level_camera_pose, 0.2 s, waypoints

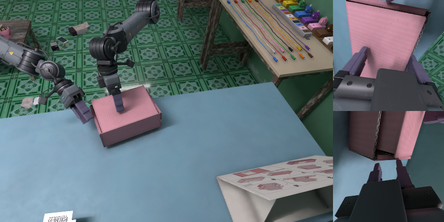R -260 669 466, 60 54 -59, 53 -82 -21, 36. L -155 644 528, 15 93 -33, -40 36 84, 93. Base. Camera 748, 5 79 61, 100 -6 0
R435667366560554441553418479036 L461661382515593467460536584093 B500500500

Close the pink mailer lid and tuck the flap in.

R434667366560555441554418479036 L462661381514594469460534585094
